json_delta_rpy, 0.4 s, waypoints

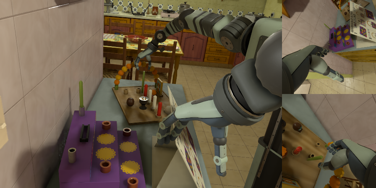R 166 -756 167, -8 3 -100, 94 -34 -9, 49, tips 13 8 105, 18 70 105, 3 70 105, -11 70 102. L 546 202 378, 0 0 -100, -28 96 0, 81, tips 13 10 103, 18 -89 104, 3 -89 105, -11 -90 102. Base. Camera 770 446 614, -41 -81 -41, -91 41 8

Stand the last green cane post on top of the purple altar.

{"right": {"position": {"x": -1.6, "y": 3.8, "z": -36.2}, "grip": 0.43, "thumb": {"thumb_x": 0.1, "thumb_y": 7.3, "thumb_z": 0.0}, "index": {"index_x": 0.0, "index_y": -8.5, "index_z": 0.0}, "middle": {"middle_x": 0.0, "middle_y": -8.1, "middle_z": 0.1}, "ring": {"ring_x": 0.0, "ring_y": -8.0, "ring_z": 0.0}}, "left": {"position": {"x": 0.2, "y": 0.2, "z": -0.1}}, "base": {"forward": -0.3, "left": 0.3, "turn_left": 0.0}}
